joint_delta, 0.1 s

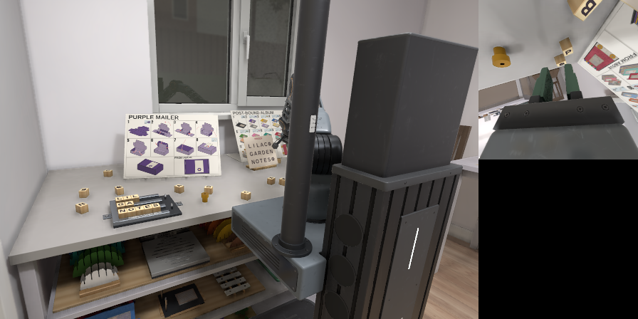R joints 31 49 74 -35 29 -104, 601 -381 830, 31 -50 -81, 95 24 22, 24. Torso joints 388. Base. Camera -454 525 1119, 85 -47 -26, -48 -88 3

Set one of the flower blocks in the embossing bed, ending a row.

R500597383299529610524 B500500500
